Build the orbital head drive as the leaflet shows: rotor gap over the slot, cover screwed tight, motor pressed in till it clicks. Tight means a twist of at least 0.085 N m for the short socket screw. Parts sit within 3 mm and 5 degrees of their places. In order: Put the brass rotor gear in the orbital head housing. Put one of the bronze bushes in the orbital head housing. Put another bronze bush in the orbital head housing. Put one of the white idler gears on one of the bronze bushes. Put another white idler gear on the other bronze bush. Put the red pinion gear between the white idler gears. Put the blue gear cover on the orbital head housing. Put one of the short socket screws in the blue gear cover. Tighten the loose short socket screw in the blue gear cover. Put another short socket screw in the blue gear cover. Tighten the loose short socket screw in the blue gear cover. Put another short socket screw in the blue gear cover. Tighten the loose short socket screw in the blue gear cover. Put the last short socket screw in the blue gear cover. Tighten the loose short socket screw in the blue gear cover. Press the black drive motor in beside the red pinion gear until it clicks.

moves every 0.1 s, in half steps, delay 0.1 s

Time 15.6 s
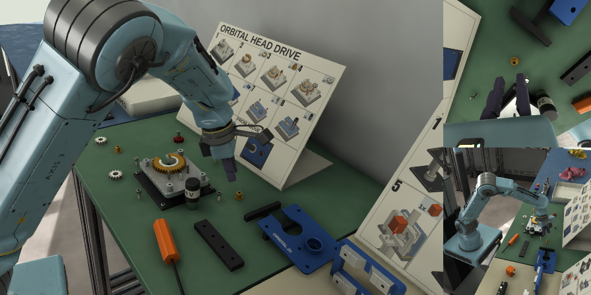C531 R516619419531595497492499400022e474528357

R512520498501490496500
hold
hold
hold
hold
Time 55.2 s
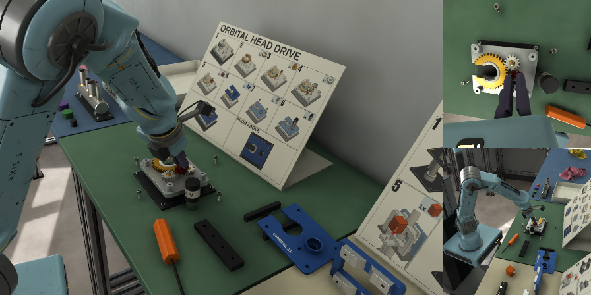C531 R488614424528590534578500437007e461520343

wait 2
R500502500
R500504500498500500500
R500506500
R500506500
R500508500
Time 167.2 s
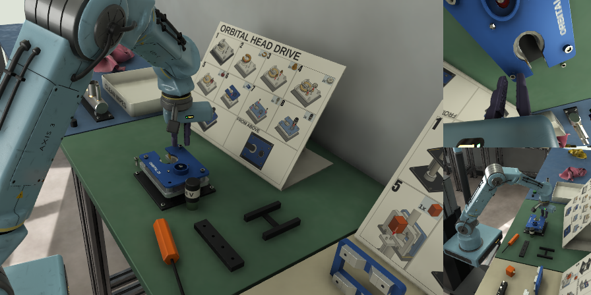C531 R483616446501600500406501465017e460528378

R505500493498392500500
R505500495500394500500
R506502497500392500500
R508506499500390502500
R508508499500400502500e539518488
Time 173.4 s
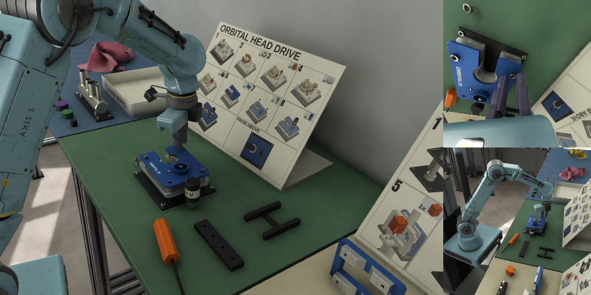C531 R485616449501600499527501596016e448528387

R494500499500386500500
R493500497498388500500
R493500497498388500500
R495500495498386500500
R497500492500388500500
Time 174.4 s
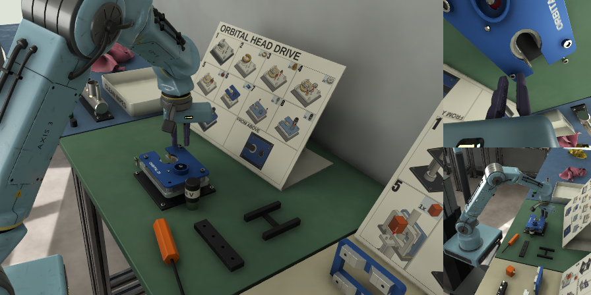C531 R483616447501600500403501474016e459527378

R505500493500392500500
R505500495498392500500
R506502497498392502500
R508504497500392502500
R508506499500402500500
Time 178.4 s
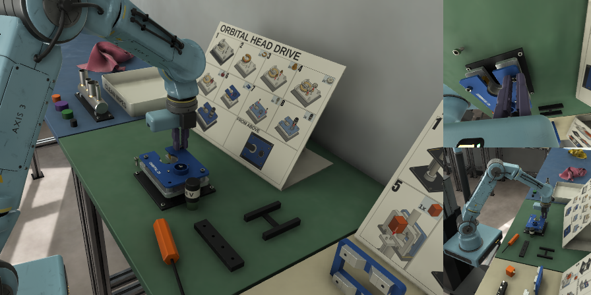C531 R486618447501600499592500539008e442528391

R500500498502574500500e489500506
R500500498502544500500
R500500500500516500500
hold
hold
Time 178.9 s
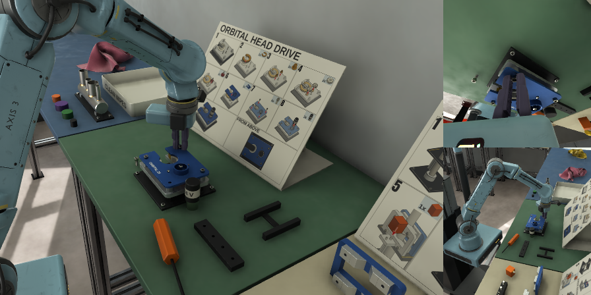C531 R486618447501600500599499483008e439528392

R500500500500498500510
R500500500500498500508
hold
hold
R500500500500496500500
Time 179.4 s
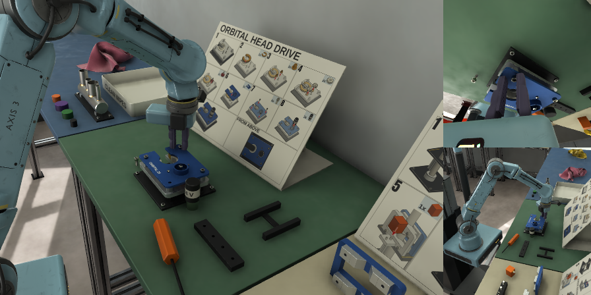C531 R486618447501600499599499483017e439529392

R502494502500470500500
R505490503500440500500
R503490506500412500500
R499494506498396500500
R497496507498388500500
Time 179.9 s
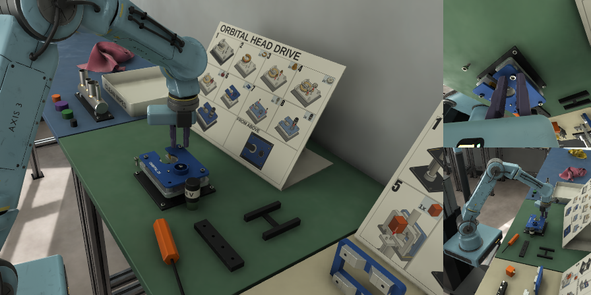C531 R486617447501600500597499524017e442528390

R497498507500386500500
R495500505500386502500
R492500503498388500500
R492500501498386500500
R492500501498386500500
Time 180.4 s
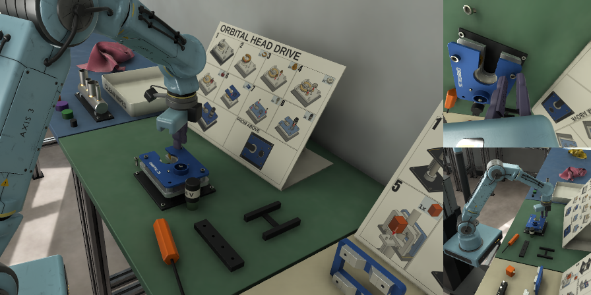C531 R485616449501600500527500596017e448528387

R494500499500386500500
R493500497500386500500
R495500495498390500500
R495500495498388500500
R495500495500388500500
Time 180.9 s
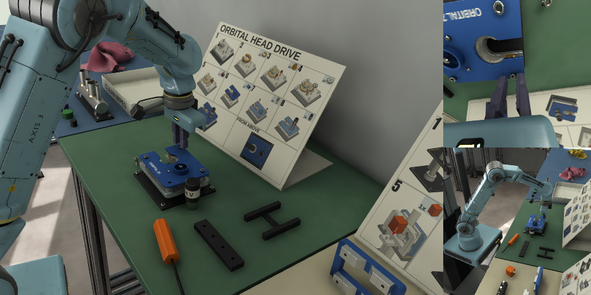C531 R483616448501600499429501570017e453527383

R497500492500390500500
R499500492500394500500
R501500492500394500500
R503500493498394500500
R503500493498390500500
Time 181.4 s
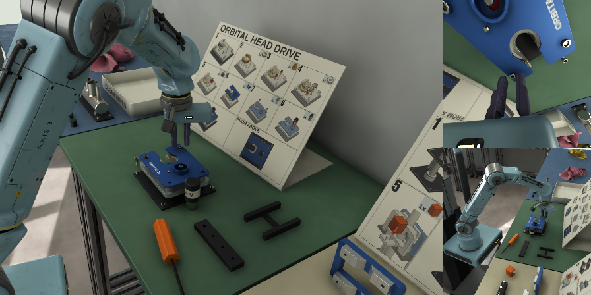C531 R483616446501600500403501475017e459527378

R505500495500392502500
R505500495500394502500
R506502497500394500500
R506504497500392500500
R508508499500400500500
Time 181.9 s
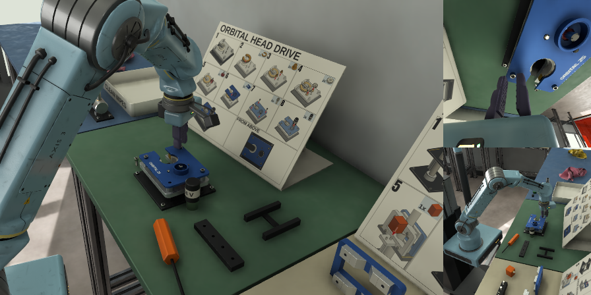C531 R484616445501600500471500404017e466529374

R508512501500414500500
R504510501500440500500
R499504504500474500500
R497500505500494502484
hold
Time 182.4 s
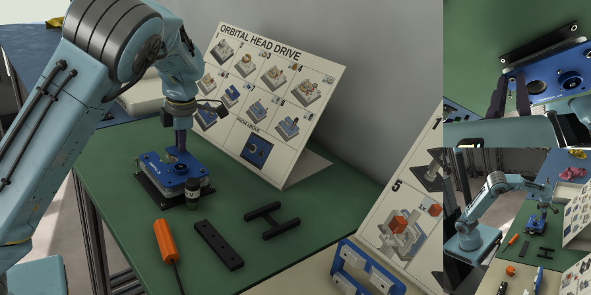C531 R485618445501600500535500406017e472532373

hold
R500500500
hold
hold
R500500498500516500500
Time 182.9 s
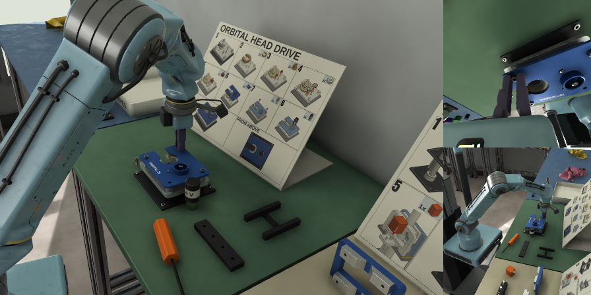C531 R485618446500600500536500407008e472532373

R500500498500546498500
R498500498500572498500
R498500498500594500500
R496500499500606500500
R496500501500610500500
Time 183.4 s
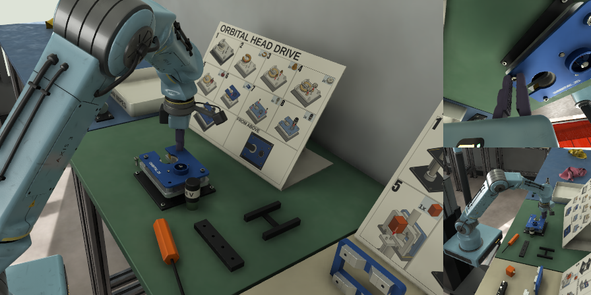C531 R484618446500600500488500401008e468531375

R496500501498610500500
R496500501498612500500
R498500502500614498500
R498500502500612498500
R498500502500610500500
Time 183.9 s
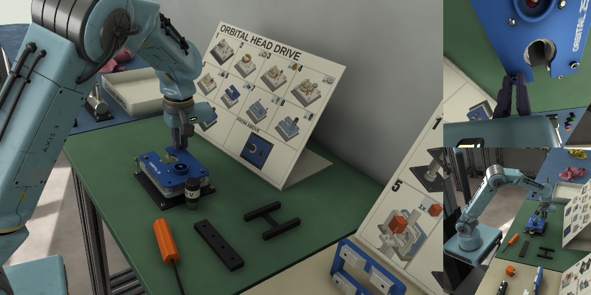C531 R484618447501600500408501460008e460528379

R498500502500612500500e482498513
R500500502500614500500
R500500502500612500500
R500500502500612500500
R500500502500612502500
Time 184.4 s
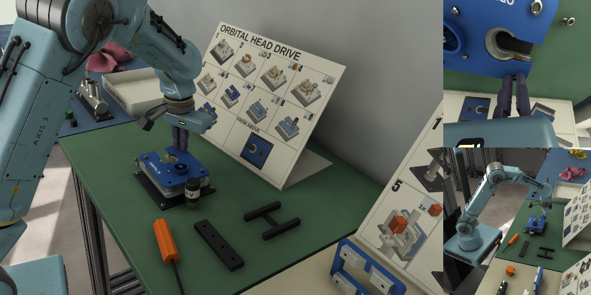C531 R484618448502600500419501558008e455528382

R500500502500612502500
R502500500500612502500
R502500498500612500500
R499500496500612500500
R497500492500610500500
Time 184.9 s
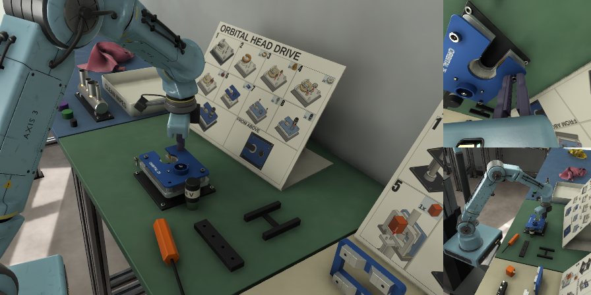C531 R485618448501600499509501600008e449528386

R493500493500612502500
R491500493500614502500
R489500494500612502500
R489500496500602502500
R488500498500588502500
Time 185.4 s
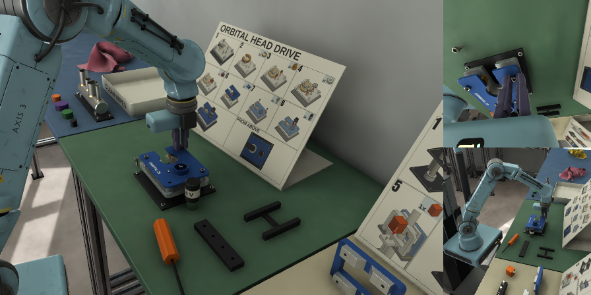C531 R486618447502600500591499542008e442528390

R491500497500564502500
R496500499501532504500
R500500498
hold
hold
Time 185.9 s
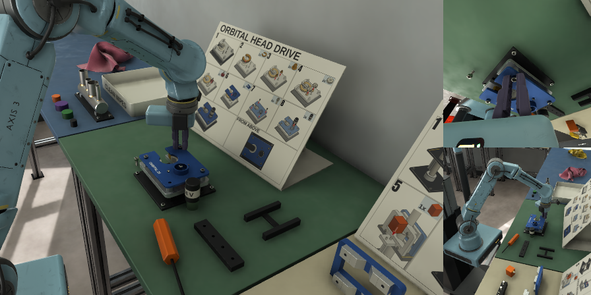C531 R486618447501600500600499496009e439528392

R498500500500500500510
R498500500500500500504
hold
hold
hold
hold
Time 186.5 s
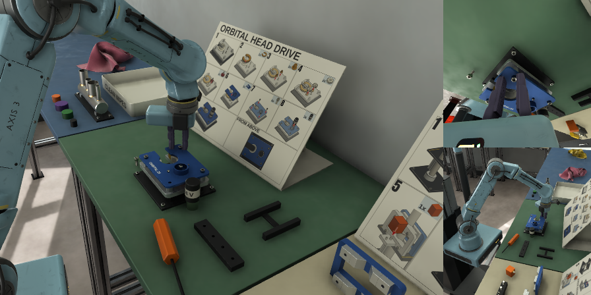C531 R486618447501600500600499496019e439528392

hold
hold
hold
hold
R500488500
R500476500500496500500
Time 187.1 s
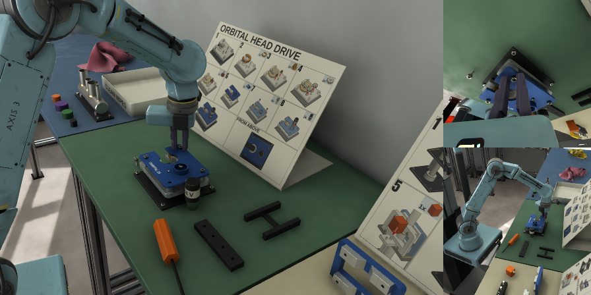C531 R486618447500600500600499496013e439528392

R492470501500474500500
R482472501498448500500
R472482500498430500500
R466494501500422500505
R464502502500418500500
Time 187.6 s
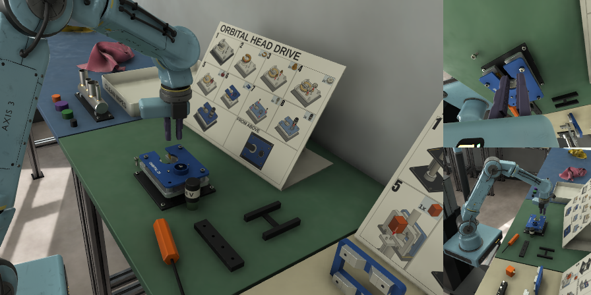C531 R481612447501600499593500537013e439526388

R464504504498420500500
R466506503498420500500
R468508503500420500500
R468508501500420500500
R468508501498420500500
